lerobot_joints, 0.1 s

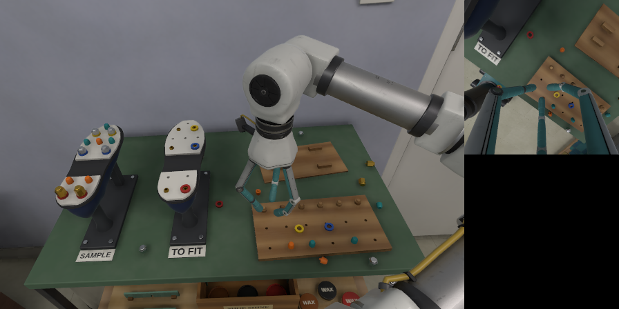R joints 136 65 -94 119 -71 101 -44, 459 -232 102, 1 1 -100, 17 -99 0, 27, tips 0 -20 200, 17 10 200, -17 10 199. Torso joints 126. Base. Camera 87 -177 590, 74 3 -67, -2 -100 -6
{"j1.pos": 135.6, "j2.pos": 64.8, "j3.pos": -94.1, "j4.pos": 119.3, "j5.pos": -70.5, "j6.pos": 101.4, "j7.pos": -43.5, "grip.pos": 15, "thumb_x.pos": 0.0, "thumb_y.pos": -20.1, "thumb_z.pos": 199.8, "index_x.pos": 17.2, "index_y.pos": 10.0, "index_z.pos": 199.7, "middle_x.pos": -16.9, "middle_y.pos": 10.1, "middle_z.pos": 199.5, "t1.pos": 126.2, "forward.pos": 0.0, "left.pos": 0.0, "turn_left.pos": 0.0}

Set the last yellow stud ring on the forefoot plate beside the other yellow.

{"j1.pos": 131.6, "j2.pos": 73.8, "j3.pos": -95.6, "j4.pos": 120.6, "j5.pos": -76.5, "j6.pos": 101.0, "j7.pos": -51.9, "grip.pos": 16, "thumb_x.pos": 0.0, "thumb_y.pos": -20.0, "thumb_z.pos": 200.0, "index_x.pos": 17.3, "index_y.pos": 10.1, "index_z.pos": 199.6, "middle_x.pos": -16.9, "middle_y.pos": 10.2, "middle_z.pos": 199.4, "t1.pos": 126.4, "forward.pos": -0.1, "left.pos": 0.1, "turn_left.pos": 0.0}
